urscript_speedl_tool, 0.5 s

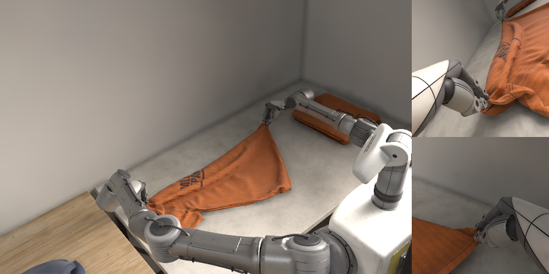R 197 1142 1612, -37 93 -9, -61 -17 77, 0, tips 19 51 134, 27 59 137, 5 52 134, -11 56 132. L -339 1140 1134, 9 97 24, -34 26 -90, 0, tips 17 -43 135, 26 -55 136, 7 -51 135, -11 -51 131. Base. Camera 1195, -5 60 80, 100 8 0

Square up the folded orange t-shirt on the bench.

speedl(in_tool([0.016, -0.004, -0.023, 0.00, -0.01, 0.03]), a=5) # right
rq_move(112) # right
set_thumb([-0.009, -0.082, 0.010]) # right
set_index([0.001, 0.060, 0.000]) # right
set_middle([0.003, 0.051, 0.001]) # right
set_ring([0.000, 0.042, -0.004]) # right
speedl(in_tool([0.000, 0.000, 0.000, 0.00, 0.00, 0.00]), a=5) # left
rq_move(255) # left
set_thumb([0.000, 0.000, 0.000]) # left
set_index([0.000, 0.000, 0.000]) # left
set_middle([0.000, 0.000, 0.000]) # left
set_ring([0.000, 0.000, 0.000]) # left
set_base([0.000, 0.000, 0.000])
